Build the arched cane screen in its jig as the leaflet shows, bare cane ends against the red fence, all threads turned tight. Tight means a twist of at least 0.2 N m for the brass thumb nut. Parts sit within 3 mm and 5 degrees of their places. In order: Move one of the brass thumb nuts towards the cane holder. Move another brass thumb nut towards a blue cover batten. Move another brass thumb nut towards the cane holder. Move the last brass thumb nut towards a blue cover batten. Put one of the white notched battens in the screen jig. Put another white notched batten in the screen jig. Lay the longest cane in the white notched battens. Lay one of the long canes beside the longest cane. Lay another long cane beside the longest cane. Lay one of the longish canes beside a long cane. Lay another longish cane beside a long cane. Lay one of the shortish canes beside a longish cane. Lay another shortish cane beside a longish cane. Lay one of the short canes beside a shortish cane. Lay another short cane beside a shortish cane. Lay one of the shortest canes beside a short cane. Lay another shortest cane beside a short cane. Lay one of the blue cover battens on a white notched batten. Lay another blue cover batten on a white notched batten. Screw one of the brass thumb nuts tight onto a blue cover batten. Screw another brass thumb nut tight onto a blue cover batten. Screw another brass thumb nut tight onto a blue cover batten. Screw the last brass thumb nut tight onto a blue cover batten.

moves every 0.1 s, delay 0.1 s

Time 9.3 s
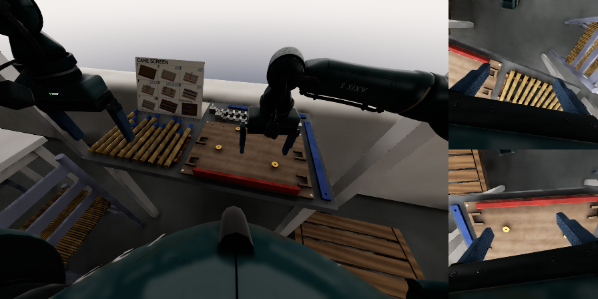C546 R528579326501600501400501506110e598531299 L433556315500600501400500505110e381497261 E503546

hold
R500502500 L500502500
R500509500e500509500 L500509500e500509500
R500517500e500518500 L500517500e500518500
R500524500e500523500 L500524500e500523500
R500527500e500524500 L500527500e499523501
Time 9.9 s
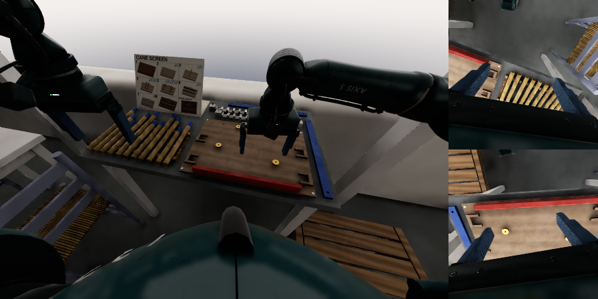C546 R528580326501600501400501506110e598531299 L433557315500600501400500505110e381497261 E503546

R500525500e500523500 L500525500e499522501
R500521500e500521500 L500521500e500520500
R500518500e500519500 L500518500e500520499
R500519500e500520500 L500519500e500520500
R500519500e500519500 L500519500e500520500
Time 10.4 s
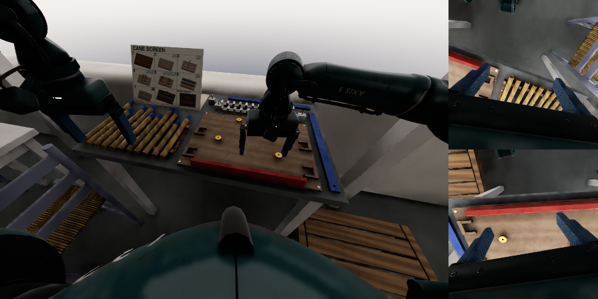C546 R528581326501600501400501506110e598532299 L433558315500600501400500505110e380497262 E503546

R500514500e500517500 L500514500e501518499
R500506500 L500506500e501511499
hold
hold
hold
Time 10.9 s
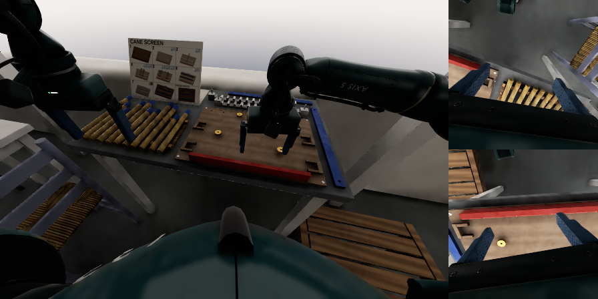C546 R528579326501600501400501506110e598531299 L433556315500600501400500505110e381497261 E503546

hold
B501500500
B508503499
B521508498
B535513496
B546517494
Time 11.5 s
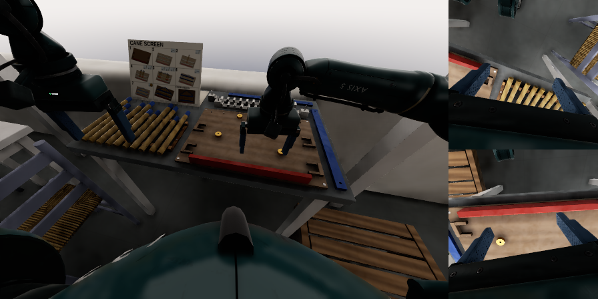C546 R528579326501600501400500506110e598531302 L433556315500600501400500505110e380497264 E503546

B553519493
B557521494
B557520494
B551519494
B543516495
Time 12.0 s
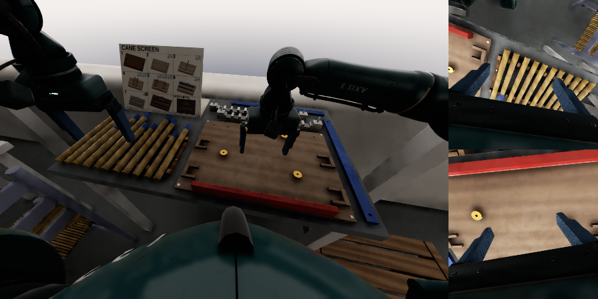C546 R528579325501600501400501506110e598531301 L433556315501600501400500505110e380497264 E503546

B531512496
B518506498
hold
hold
hold
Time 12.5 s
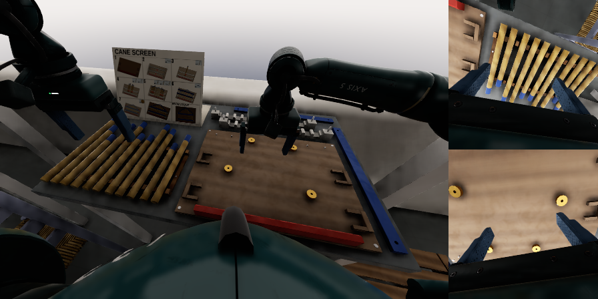C546 R528579326501600501400501506110e598531299 L433556315500600501400500505110e381497261 E503546

hold
hold
hold
E499500
E483497
E457491
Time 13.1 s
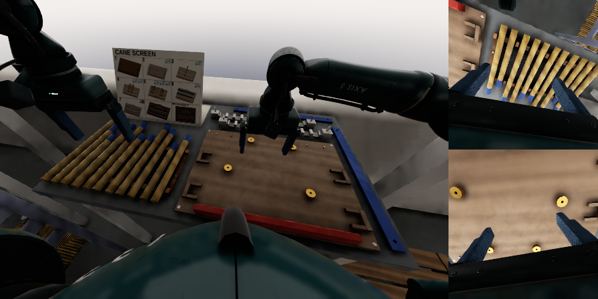C546 R527579326501600501400501504110e598531301 L432556314500600501400500504110e380497260 E502546

E430485
E420483
E434486
hold
hold
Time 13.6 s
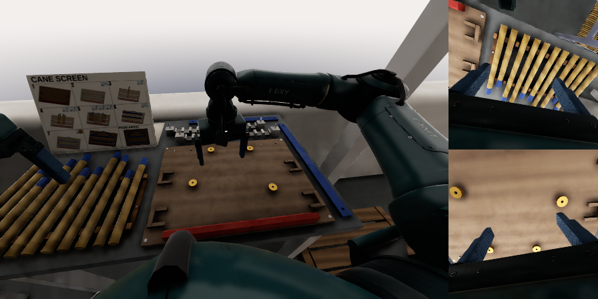C542 R494580329500600501404501471110e570532328 L408557287500600501404500471110e378498218 E483542

hold
hold
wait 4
L498500500500499500500
L496500499501497499500
L493499498501495499500
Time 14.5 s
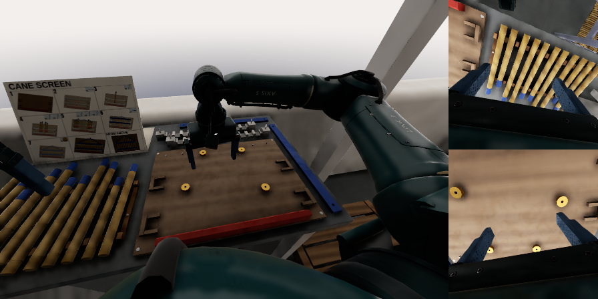C542 R492581328500600501405501469110e568532329 L407557285500600501405501468110e378499215 E482542

L491499497502494498500e498504489
L489499496502492498500e498505486
L487500495502490497500e497509485
L485501495503488496500e496512483
L484502495503487495500e495515482
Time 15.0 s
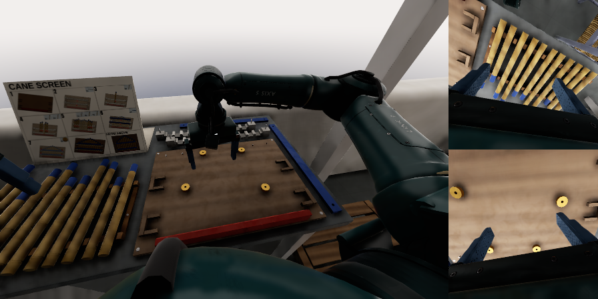C542 R492581328500600501405501469110e568532329 L401557283505600505411506455110e376503207 E482542

L484503494503486495500e495517481
L485505494503486494500e495521482
L487507495503486492500e494524482
L489509496503486491500e494527485
L491511498503486490500e494530487
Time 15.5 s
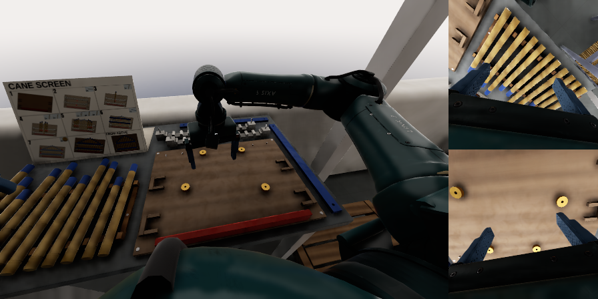C542 R492580328500600501405500469110e568532329 L393560280515598513427520435110e373515198 E482542

L495513500502487489500e494531491
L499515503501488488500e494532495
L504516507501490488500e493536501
L509517511500491488500e493537507
L514516514500493488500e494534514
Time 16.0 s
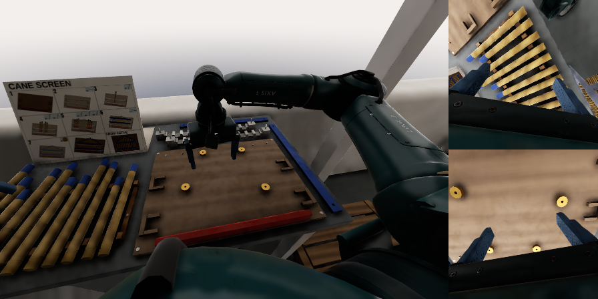C542 R492581328500600501405501469110e568532329 L393567282532592522449536422110e369534197 E482542

L518516517499495488500e494535518
L523513520498498489500e495532526
L528510522497500491500e496526532
L531509523497501493500e497519533
L533507524496502495500e498514536
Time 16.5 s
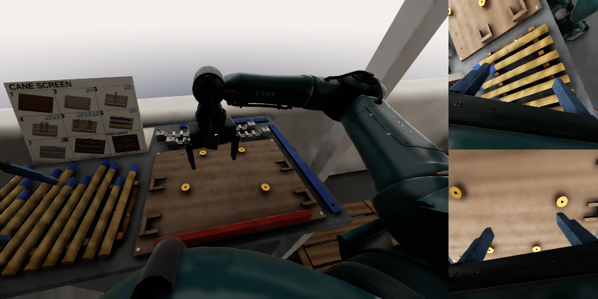C542 R492581328500600501405501469110e568532329 L405574292548586520461541418110e367549211 E482542

L535504523496503497500e500509540
L536502521496504500500e502503542
L535501519496505502500e503496541
L534500518495505504500e505491543
L531500516496505506500e507488541
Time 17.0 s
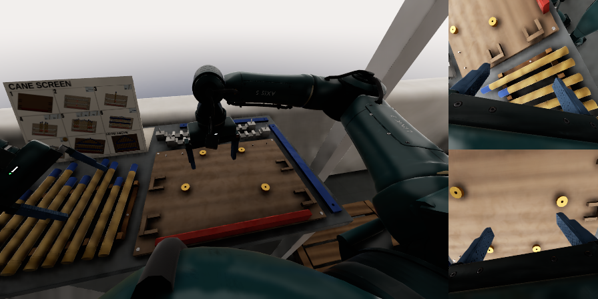C542 R492581328500600501405501469110e567532329 L423576303550586509455535418110e369549233 E482542

L528499513496504508500e509483539
L524499511497503510500e509478534
L520499510497503511500e510476532
L516499508498502512500e512475528
L512499507499501513500e512475524
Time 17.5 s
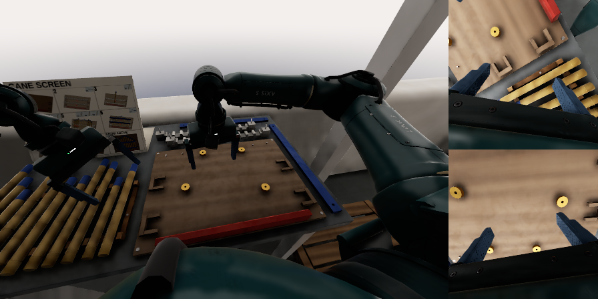C542 R492580328500600501405501469110e567532329 L436575309535594500445520419110e374538251 E482542

L508499506499501513500e512473520
L505499506499500512500e512475517
L503498506500499511500e512476514
L501498505501499510500e511479511
L500498504501499509500e510481509
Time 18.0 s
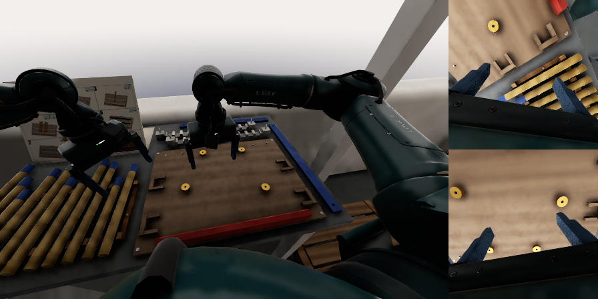C542 R492580328500600501405501469110e567532329 L440575313513599499442507419110e380525260 E482542

L499498503500499508500e509483507
L498498502500499507500
L498498502501499505500
L499499502501499503500
Le502495501
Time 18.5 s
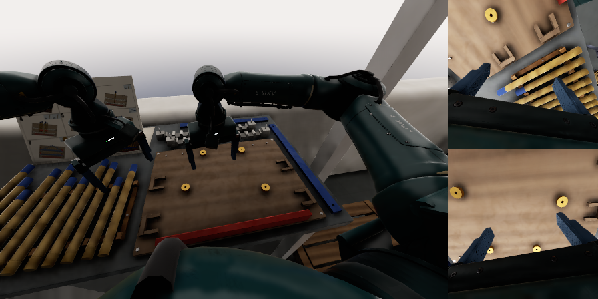C542 R492581328500600501405501469110e568532329 L439574314501600500444500417110e384520263 E482542

L500500500
hold
hold
R500500501500500500460 L501500500500500500460
R503501504500500500460 L503501501500500500460
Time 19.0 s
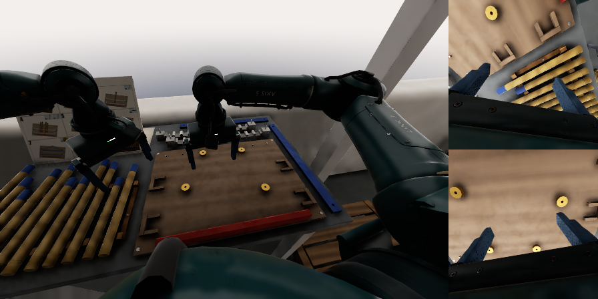C542 R492581328500600501405501469110e568532329 L439574314500600500444500417109e384519263 E482542

R507502509500500500460 L508503501500501500460
R513503518500500500460 L515507503500500500460
R520504527500500500460 L523510504500500500460
R527506536500500501460 L531513506500500500460
R531508543500500501467 L538515507
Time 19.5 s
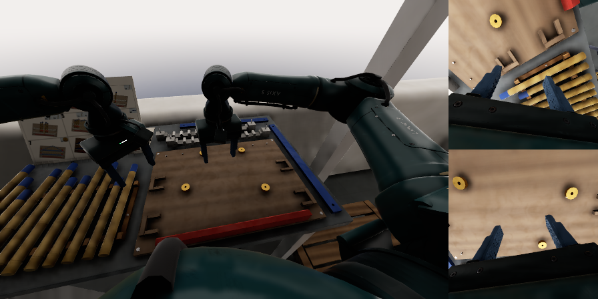C542 R499582338500600501405501469066e575534328 L447578316500600500443500418064e389520270 E482542

R533508546 L541517507
R533508546500500500500 L540517507500500500500
R529507540 L534514506e526502520
R524506532 L527511504
R516503522 L518507503
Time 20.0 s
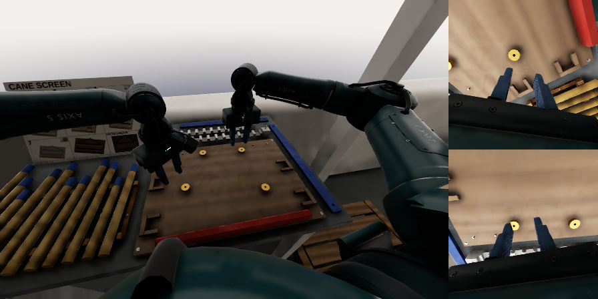C542 R516586360500600500405500469038e583537325 L466585319499600500443499418038e403522282 E482542

R509502514 L511504502
R503501506500500500500 L505502501
hold
hold
R500500500
hold
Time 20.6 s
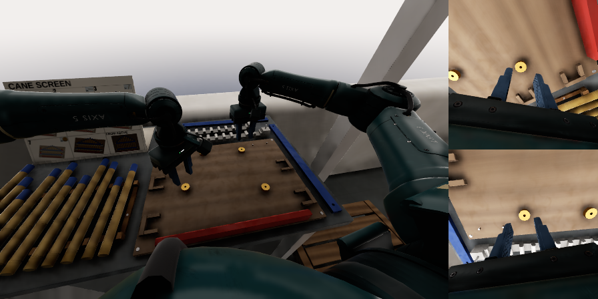C542 R520587365500600500405500469038e583537325 L470587320500600500443500418038e405522283 E482542

R500505501 L499504501
R499511501 L499510502
R498521503 L498520503
R498529504e499508500 L497527504
R498531504 L497528504
R499527503 L498525502
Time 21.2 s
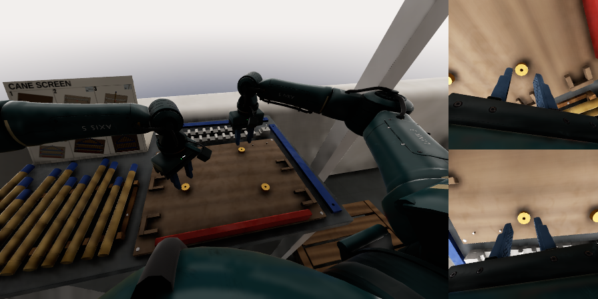C542 R519597366500600500405500469038e582541325 L469596321500600500443500418038e405528285 E482542

R499521501 L499519501
R500514500 L499513501
R500507500 L500507500
hold
hold
